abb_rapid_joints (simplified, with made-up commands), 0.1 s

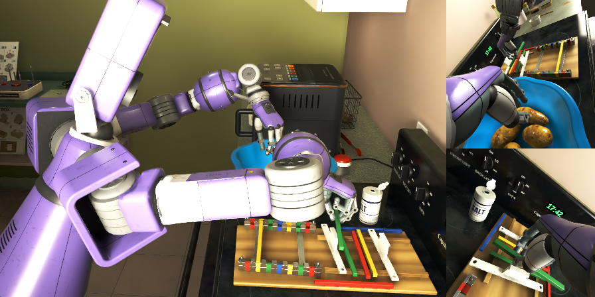R joints 131 46 -111 102 58 -83 100, 585 -248 100, 5 -4 -100, 78 -63 6, 5, tips 15 38 124, 23 58 125, 6 57 125, -10 42 56. L joints 107 21 -55 61 96 -90 -49, 590 53 172, 0 0 -100, -4 100 0, 17, tips 15 -31 125, 24 -63 126, 6 -63 126, -10 -40 66. Torso joints 439. Base. Camera -136 -852 693, 49 77 -41, 84 -54 0
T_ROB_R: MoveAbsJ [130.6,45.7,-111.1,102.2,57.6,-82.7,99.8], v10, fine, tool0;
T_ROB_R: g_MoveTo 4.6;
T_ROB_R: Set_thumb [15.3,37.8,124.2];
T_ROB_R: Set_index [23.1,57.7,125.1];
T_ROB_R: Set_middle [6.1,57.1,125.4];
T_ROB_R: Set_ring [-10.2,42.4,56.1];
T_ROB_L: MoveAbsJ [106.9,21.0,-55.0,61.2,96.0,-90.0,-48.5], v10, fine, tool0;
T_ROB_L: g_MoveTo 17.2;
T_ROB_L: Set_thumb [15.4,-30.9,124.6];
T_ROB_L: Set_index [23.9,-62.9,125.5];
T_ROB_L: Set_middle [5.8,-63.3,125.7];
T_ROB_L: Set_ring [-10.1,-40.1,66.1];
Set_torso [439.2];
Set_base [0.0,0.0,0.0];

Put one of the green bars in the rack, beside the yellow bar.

T_ROB_R: MoveAbsJ [130.7,45.1,-109.6,112.6,58.2,-89.8,108.2], v500, fine, tool0;
T_ROB_R: g_MoveTo 0.0;
T_ROB_R: Set_thumb [17.5,57.6,116.0];
T_ROB_R: Set_index [21.4,47.2,121.2];
T_ROB_R: Set_middle [5.5,46.6,120.5];
T_ROB_R: Set_ring [-10.1,42.4,56.0];
T_ROB_L: MoveAbsJ [106.9,21.0,-55.0,61.2,96.0,-89.9,-48.5], v10, fine, tool0;
T_ROB_L: g_MoveTo 17.7;
T_ROB_L: Set_thumb [15.5,-30.6,124.6];
T_ROB_L: Set_index [23.5,-63.3,126.0];
T_ROB_L: Set_middle [5.8,-63.5,125.8];
T_ROB_L: Set_ring [-10.1,-40.0,66.2];
Set_base [0.0,0.1,0.0];
